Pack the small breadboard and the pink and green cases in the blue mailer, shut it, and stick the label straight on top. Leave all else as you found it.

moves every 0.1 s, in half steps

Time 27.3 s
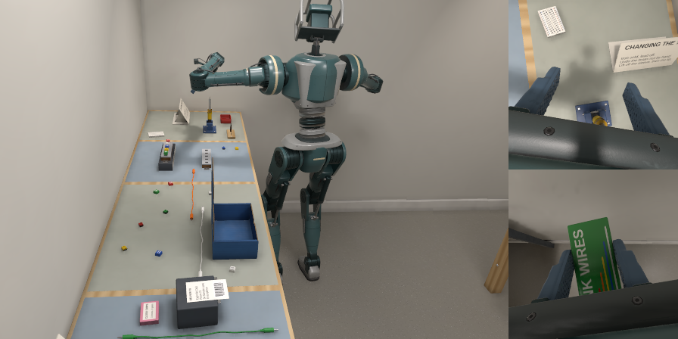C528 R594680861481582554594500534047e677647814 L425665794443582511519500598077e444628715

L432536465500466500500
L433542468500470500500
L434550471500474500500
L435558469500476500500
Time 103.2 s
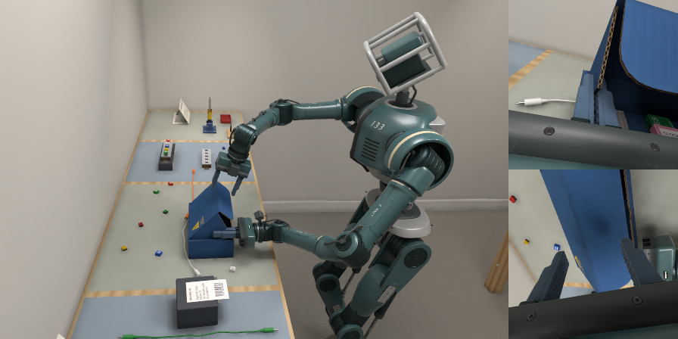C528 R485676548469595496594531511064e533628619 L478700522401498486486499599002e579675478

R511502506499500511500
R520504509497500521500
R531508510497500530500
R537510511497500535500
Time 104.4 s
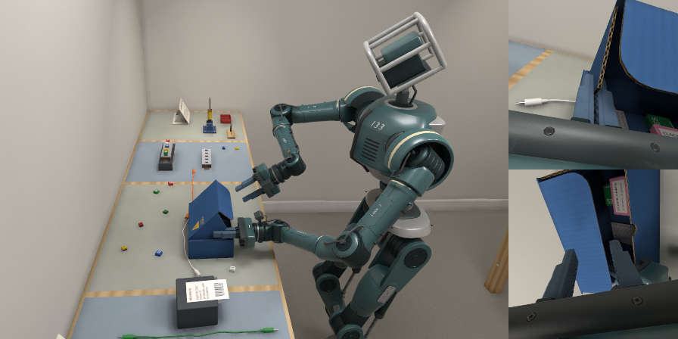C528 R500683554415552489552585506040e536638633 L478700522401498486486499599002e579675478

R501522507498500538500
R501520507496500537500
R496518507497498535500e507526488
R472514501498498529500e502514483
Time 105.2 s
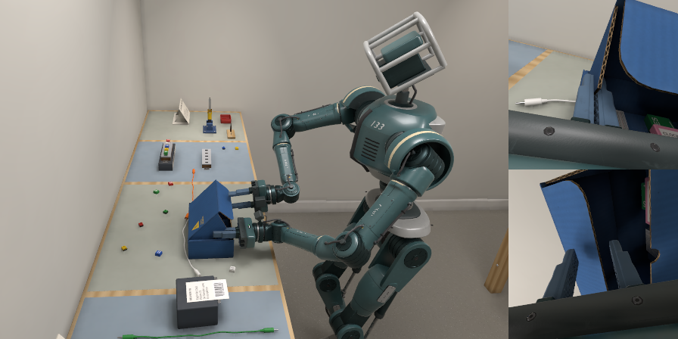C528 R490689555402514488514599502036e538646628 L478700522401498486486499599002e579675478

R496484500500500500488
R500476500500500500500
R500472500500500500483
R500468500
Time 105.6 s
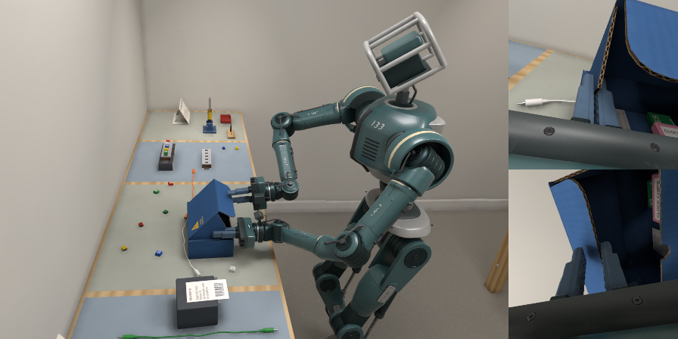C528 R490685555402514488514599502015e537644629 L477700522401498485485499599002e579675478

R501468498500500500484
R498472499
R496482498
R496496498
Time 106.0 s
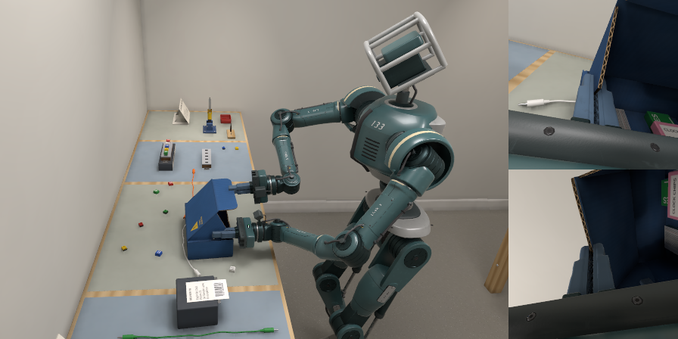C528 R490678555402513488513599502002e536641631 L477700522401498484484500599002e578675478

R496504498
hold
hold
R496506498
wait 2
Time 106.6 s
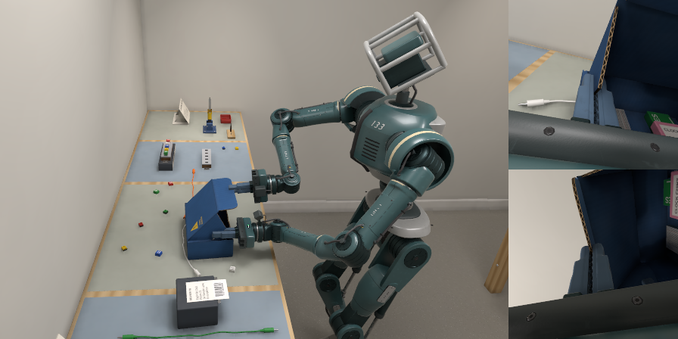C528 R490678555401512488512599502002e536641631 L477700522401498484484500599002e578675478

R503504499499500490500e497490501 L510500507
R509500500501500482500 L517500507
R515496501501500473500 L521500507
R518492501500502466500 L523500508
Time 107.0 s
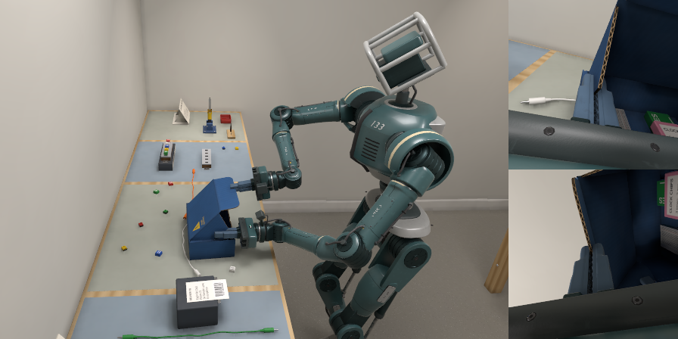C528 R491677555403520488519598503002e536638632 L479700522401498484484500599002e580676478

R520490502501502464500 L523500508
R521490503501502464500 L526500507
R520490502499500463500 L524500506
R520490502499500463500 L524502506
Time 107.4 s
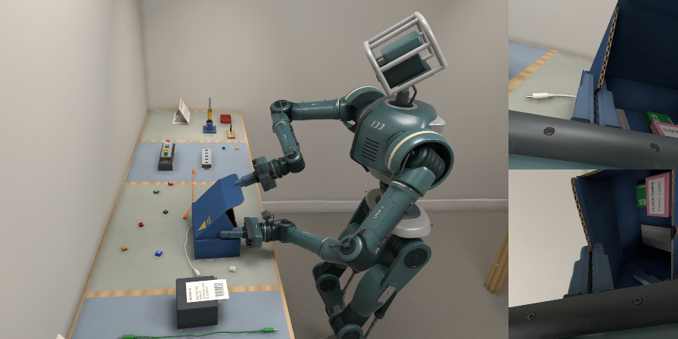C528 R496674556412546490545589507002e535633635 L484700523401497485484500599002e582677476

R518490501499500463500e498472508 L522502505
R513490500499500463500 L520504504
R510490499499500465500 L519504503
R509492500500500466500 L519502503
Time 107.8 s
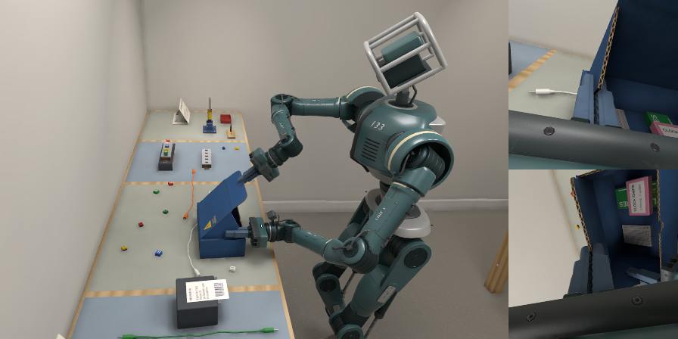C528 R499671556424565492564576510002e535627636 L488700523401496485485500599002e584677475

R507492499499502465500 L519502503
R505492498499502465500 L517502502
R503494499500502466500 L517504502
R500494500500502466500 L515504501
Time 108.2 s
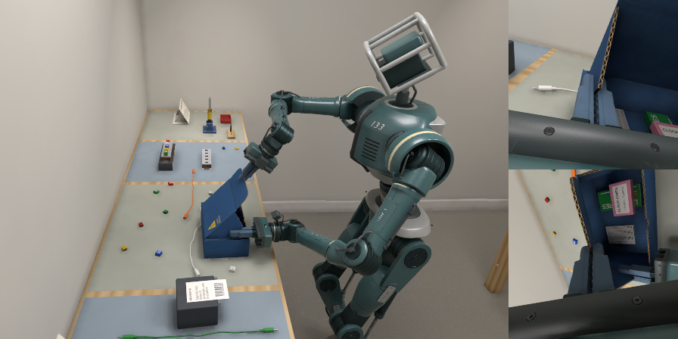C528 R500669556445583495583555512002e534624635 L492700524401496485485500599002e586678474

R500496500499502465500 L515502501
R498496499498504467500 L513502500
R496496500499504468500 L511502501
R493498501501504469500 L509502500
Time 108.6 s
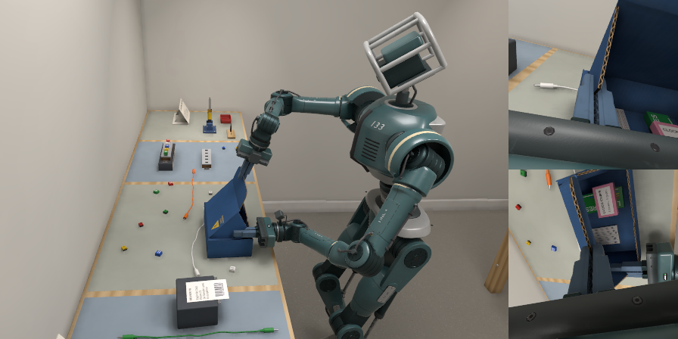C528 R500667556468595497594532514002e534622632 L494700524401496485485500599002e587678473

R493498501498504474500
R493500501499504481500 L504502500
R496500500500504488500
hold
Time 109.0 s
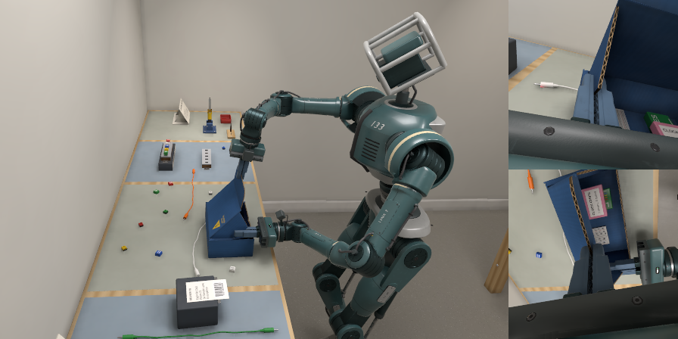C528 R499667556483598499598517514002e533622628 L495700525401497486486500599002e587678472

hold
R499502502497502501500
hold
hold
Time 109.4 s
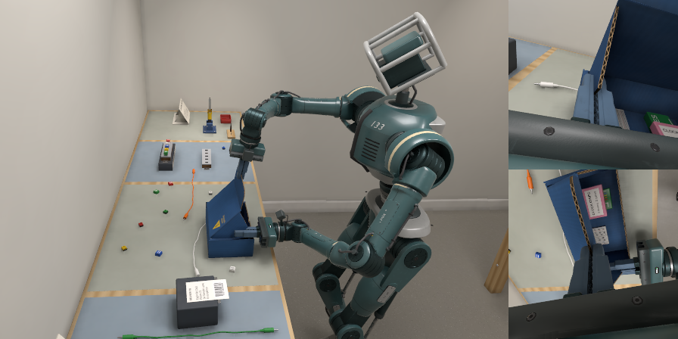C528 R499667556483598499597517514002e533622628 L495700525401496486486500599002e587678472

R497502501
hold
hold
R498500499498504499540
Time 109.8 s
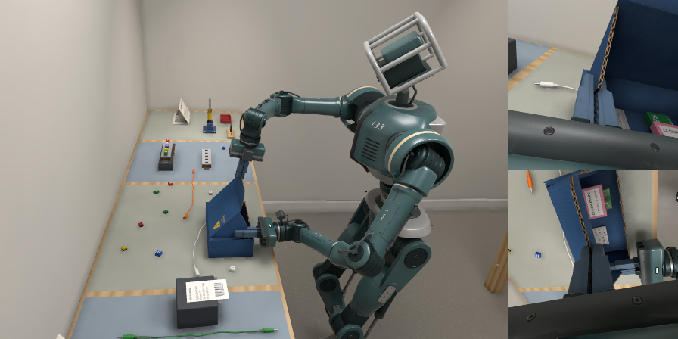C528 R499667556483598499597517514002e533622628 L495700525401497486486500599002e587678472

R500500500497504501540
R503502499496502503540 L501502498
R509502500497498505540
R512502500498498508533e501494514
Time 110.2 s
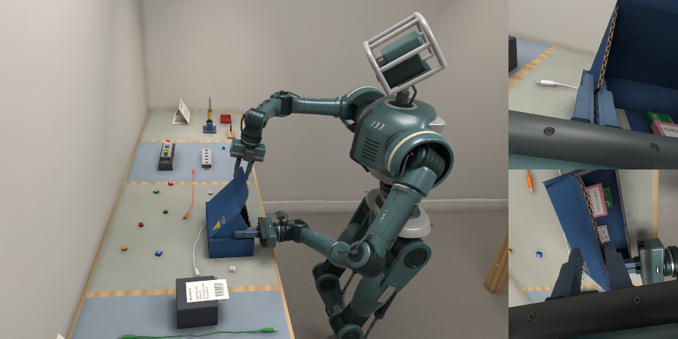C528 R500667556481598498597519513031e533623629 L495700524401498486486499599002e588678472

R514504499498500508500 Le496498498
R516506500498500508500
R513508500499500506500
R509506500500500504500
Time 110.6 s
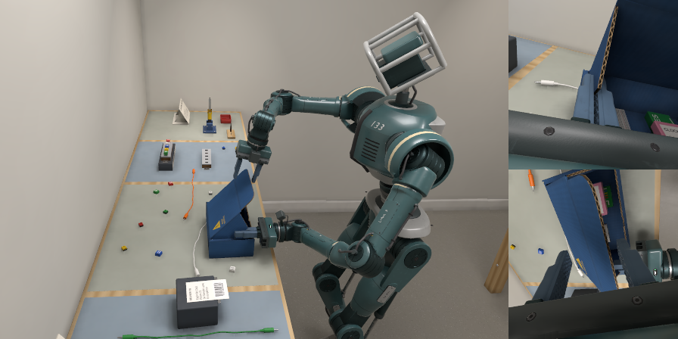C528 R503668556475597496596525513055e534622632 L495700524401498486486499599002e587678472

hold
hold
hold
R498484495501498498500
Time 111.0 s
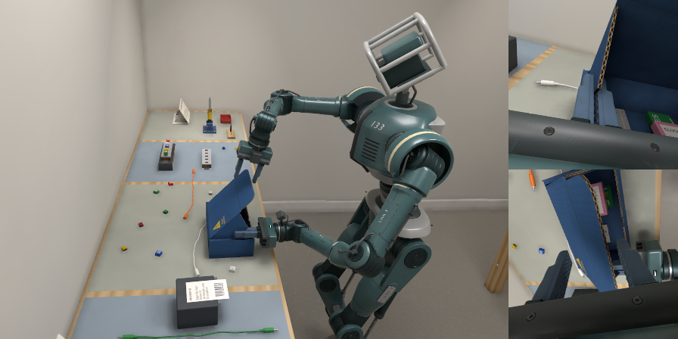C528 R503669556474597496596526513055e534622632 L495700524401498486486499599002e587678472

R496470486501496498500
R481474476500496500500
R470494472
R477520479
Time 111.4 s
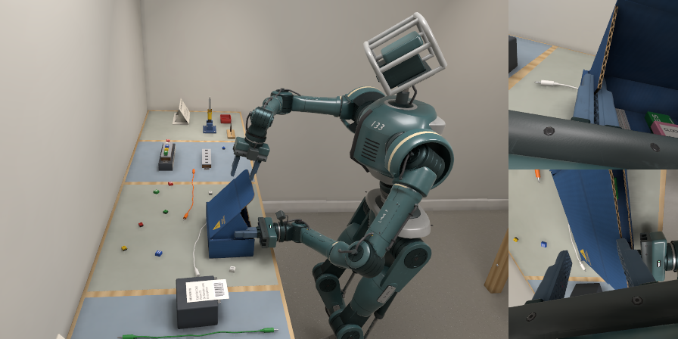C528 R500664552475597496596525515055e533620627 L495700524401498486486499599002e587678472

R493542487502498501500
R505554496
R510558499
R506558501
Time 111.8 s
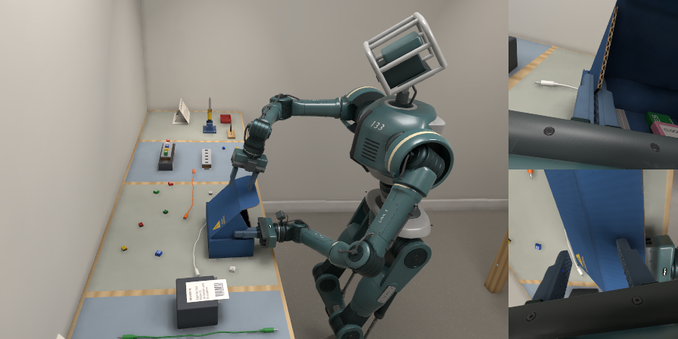C528 R500673550475597496595525516055e533625625 L495700524401497486486499599002e587678472

R501558503499500502490
R490554501
R480550498500500500485
R474538497500500504500
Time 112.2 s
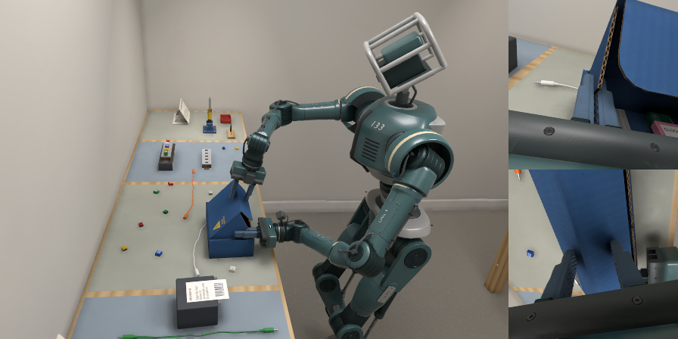C528 R498685550474597496595526516040e534631625 L495701524401497486486500599002e587678472

R477528497499500506500
R485518499500500504497
hold
hold
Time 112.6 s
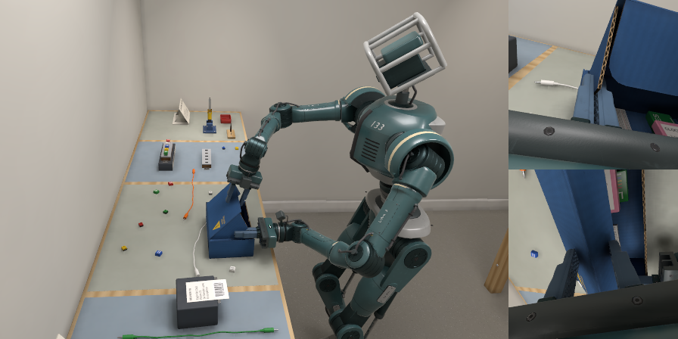C528 R495688549471596496594529516037e534632624 L495701524401497486486499599002e587678472

hold
R508500502500500496514
R515494501500500491518
R517486502
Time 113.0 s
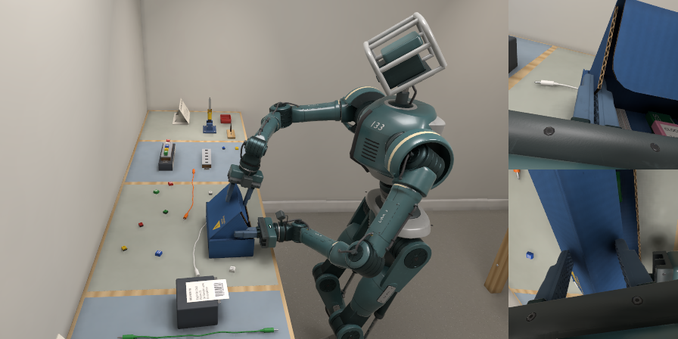C528 R497687550475597496595526516055e534632624 L495700524401498486486499599002e587678472

R517480502 L500498500502500501513
R512480502 L501500498
R508484502 L504502497
R504490500 L513502500
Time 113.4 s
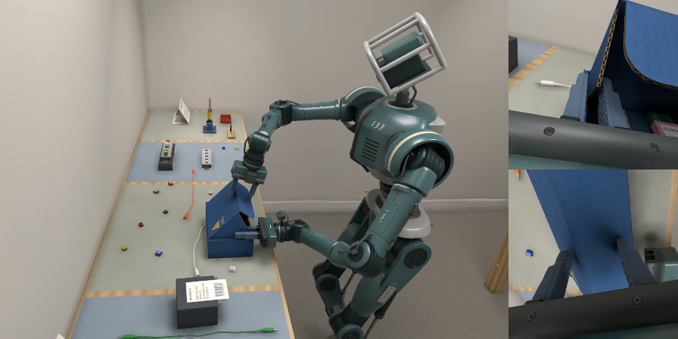C528 R500684550475597496595526516055e534631626 L495700524401497486486499599015e587678472

L526500503
L545500504
L559500505501500498500
L552498501499504493500
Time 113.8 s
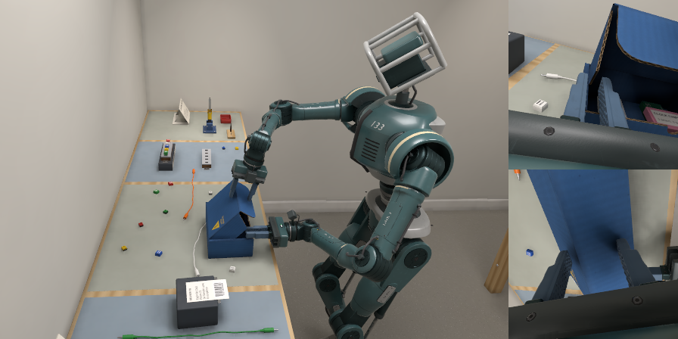C528 R500683550475597496595526516055e534631626 L506700525401499486486499599015e592680469

L533498493500508487485
L515498485501514478500
L503500481501516473500
L494498481502516471500
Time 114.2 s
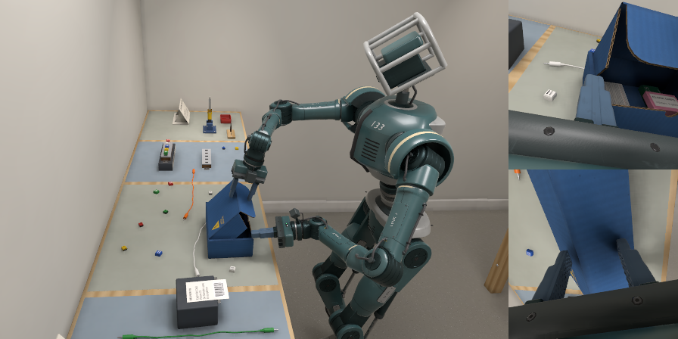C528 R500683550475597496595526516055e534630626 L509700522401516496496499600000e595675460

L487500486501512469500
L473502492499508468500
L460504499499504468500
L457506499499500468500e452468504
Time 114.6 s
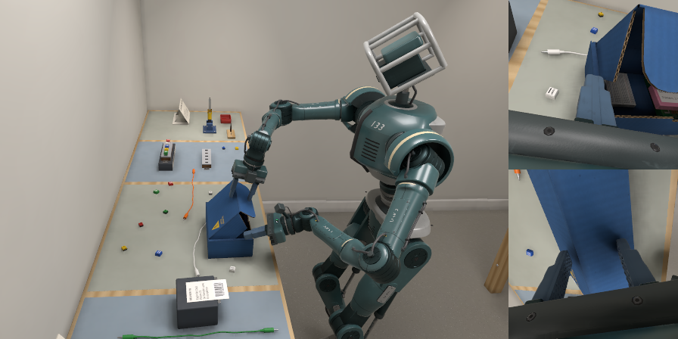C528 R500683550475597496595526516055e534631626 L502700520408539501501499600000e590667455

L459506500500500470500
L470512502502500480500
L483516502
hold
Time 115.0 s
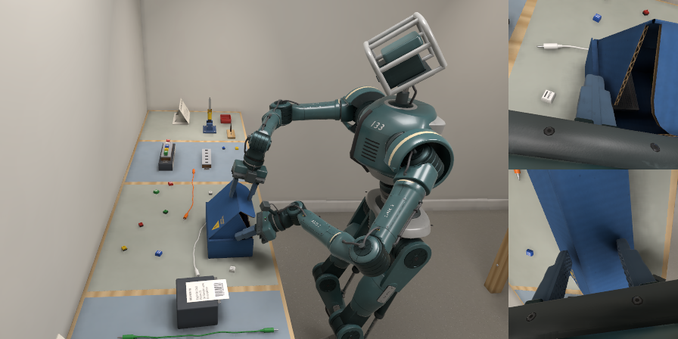C528 R500683550475597496595526516055e534630626 L496702521413549501501498600000e584664457

L498504499
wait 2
L500502500
L500508500
L500514500
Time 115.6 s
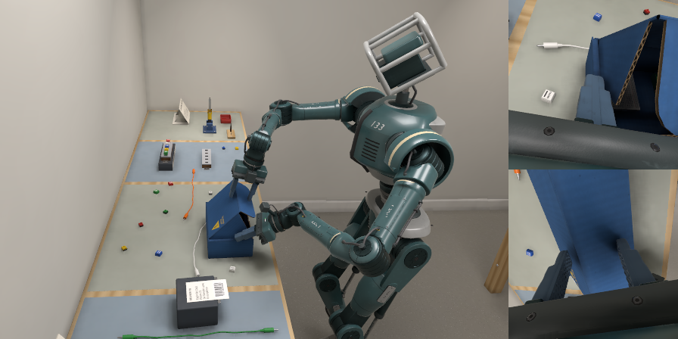C528 R500683550475597496595526516055e534630626 L496703521413549501501498600000e584664458

L500514500
L500518500
L500520500499500497500
L501520498
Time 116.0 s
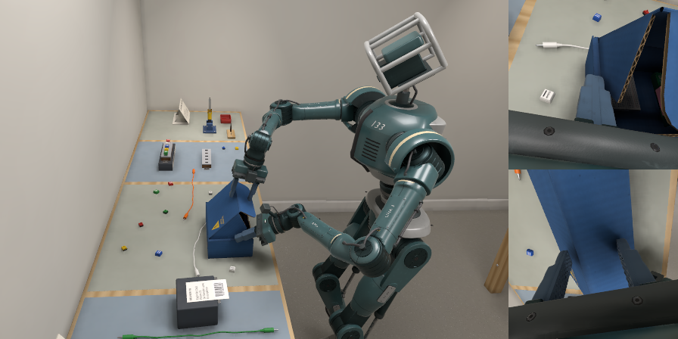C528 R500683550475597496595526516055e534630626 L496704521412548501501498600000e584665458

L501520498
hold
L501522498
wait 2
R489510499500502500496
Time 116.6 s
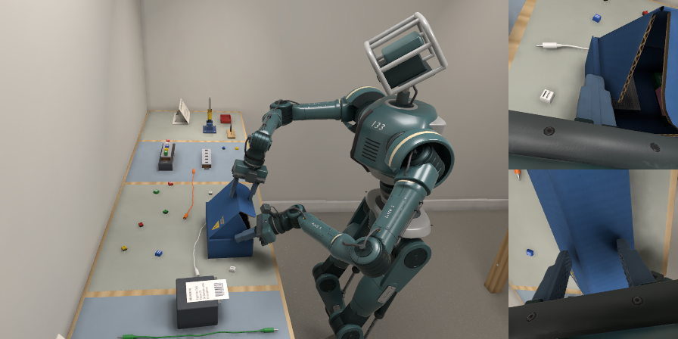C528 R500683550475597496595526516055e534631626 L496704521412547501501498600000e584665458

R483520498500502500490
R477526497
R477528497499500502492 L501524498
R481528497498500512500e501504503
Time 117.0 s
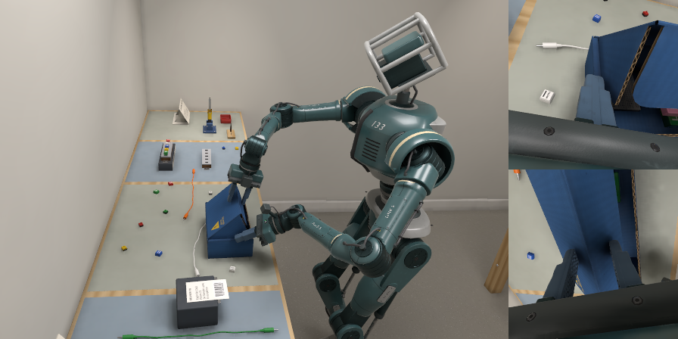C528 R497688550473596496595527515038e534633624 L496704521412547501501498600000e584665458

R489530499497500523500
R497528501497500530500
R504528502496500532500
R506528501494500531497
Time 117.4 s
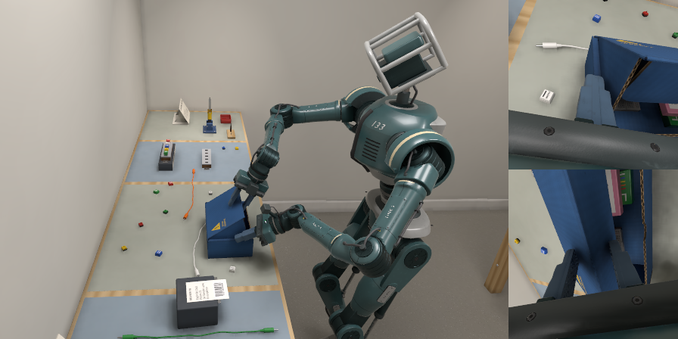C528 R497693550453588493587548514037e534635627 L496704521412547501501498600000e584665458

R506530501495500529510
R506532501497500523503
R503530499497500519500
R501528498498500512500
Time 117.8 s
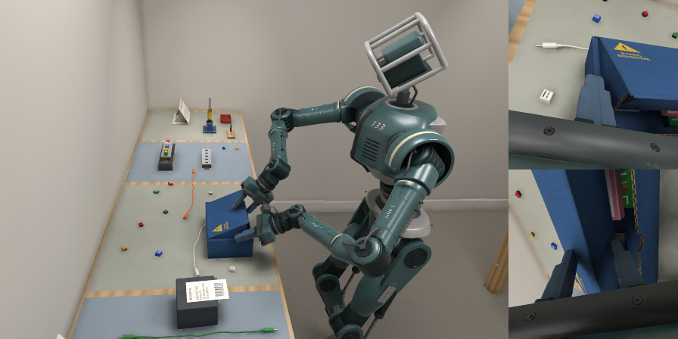C528 R499699550438578490577562512041e536640629 L496704521412547501501498600000e584665458

R503528499501498507497
R500520500500498504500
hold
hold
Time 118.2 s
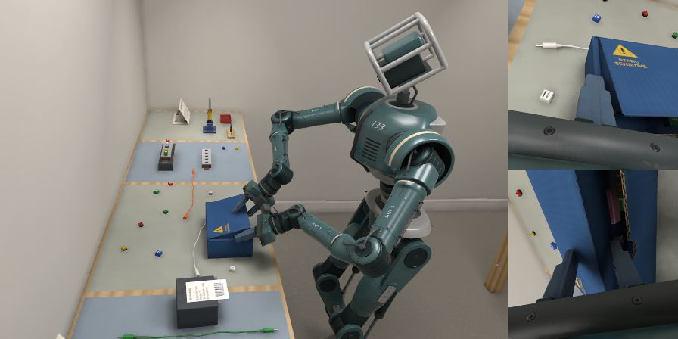C528 R499702550436576490575565512039e537642629 L496704521412547502501498600000e584665458

R496504498
R496504498500500496503
R498502499502502483500
R500498500503502470504
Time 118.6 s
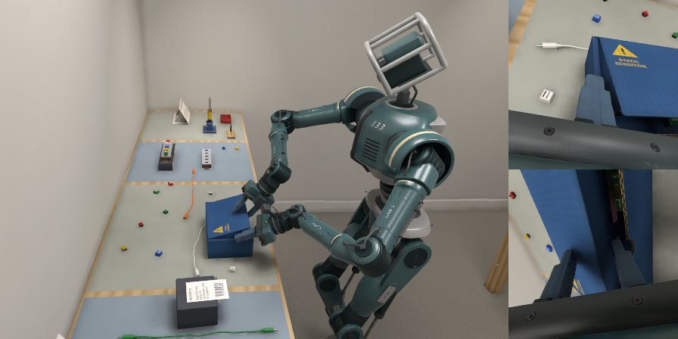C528 R500702550442581491580558513047e536641629 L496704521412547502501498600000e584665458

R502498501504500463500
R504498500505500462509
R509500500505500462500
R512500500505500466511
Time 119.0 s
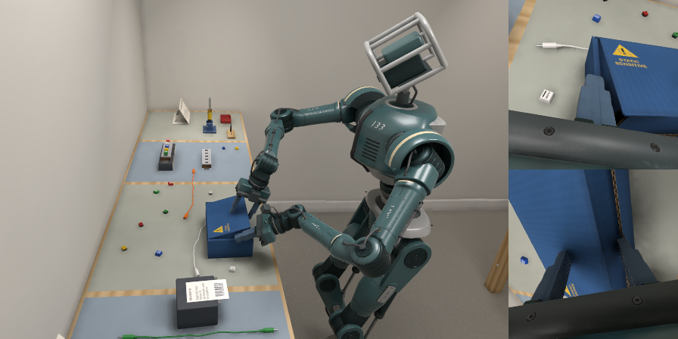C528 R501701550463593494592537515057e535639627 L496704521412547502501498600000e584665458

R515506501503500477500e498492492
R515510501500500491508
R511518501500500500500
R506524501499500502500
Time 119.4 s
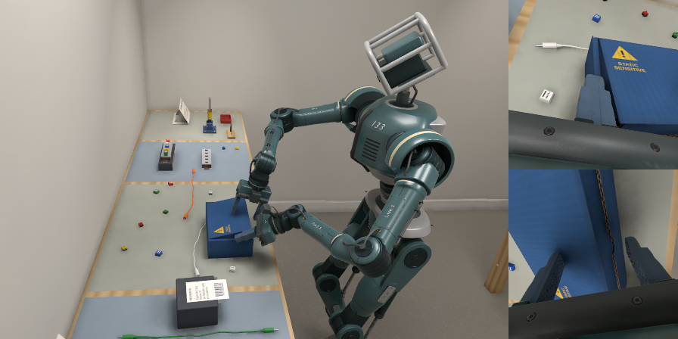C528 R504703551471596496594529515074e535639627 L496704521412547502501498600000e584665458

R503528499500500504500
R503530499500500504500
R500530500500500504500
R498528499499500506500
